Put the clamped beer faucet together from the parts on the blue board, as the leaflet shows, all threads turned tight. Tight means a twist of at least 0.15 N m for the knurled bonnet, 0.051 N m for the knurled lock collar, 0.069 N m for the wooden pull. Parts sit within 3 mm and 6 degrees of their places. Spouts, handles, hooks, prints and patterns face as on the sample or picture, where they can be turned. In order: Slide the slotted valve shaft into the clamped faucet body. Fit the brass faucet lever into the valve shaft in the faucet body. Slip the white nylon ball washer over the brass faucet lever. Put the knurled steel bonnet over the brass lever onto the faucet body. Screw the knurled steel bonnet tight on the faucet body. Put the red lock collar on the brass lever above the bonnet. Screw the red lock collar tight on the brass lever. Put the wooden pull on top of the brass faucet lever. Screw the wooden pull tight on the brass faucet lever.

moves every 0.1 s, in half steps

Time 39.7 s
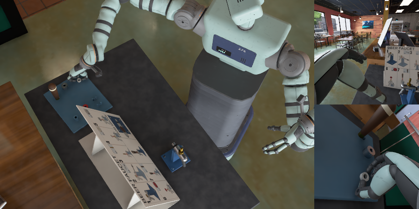C563 R417877476498600500402498479009t514524590i514555592m505536562e469810547 L598796371423562512535526590081t513510603i518411604m503411605e647848391

Rt500503499i500498498m500500497
Ri500499498
hold
Rt500502499m500500497
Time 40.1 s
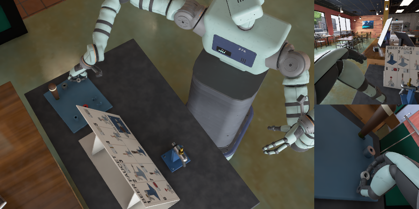C563 R417877476498600500402498479007t514526590i515554591m505536560e469810547 L598796371423562512535526590081t513510603i518411604m503411605e647848391

Rt501502499i501497499
Rm500500497
Rt501502500m500500497
Ri500497500
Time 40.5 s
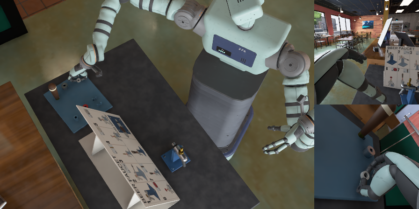C563 R417877476498600500402498479006t515526590i515553590m505537556e469810547 L598796371423562512535526590081t513510603i518411604m503411605e647848391

hold
Rt500503499m500501499
R504496500t500504499
R506496500
